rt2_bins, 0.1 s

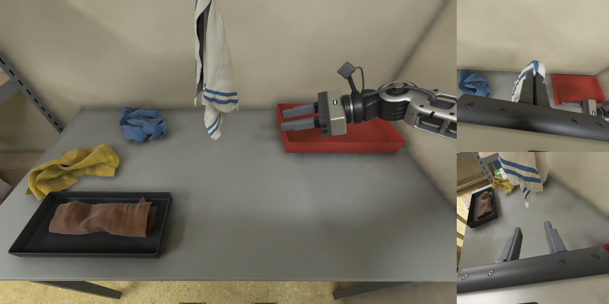R 498 -147 175, 24 87 -42, 96 -27 0, 40. L 522 46 431, 82 -15 -55, -18 -98 0, 2. Base. Head 0 49. Camera 118 0 486, 66 0 -75, 0 -100 0

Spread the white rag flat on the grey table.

0 128 128 128 128 128 128 162 128 128 128 128 128 128 255 128 128 128 128 128
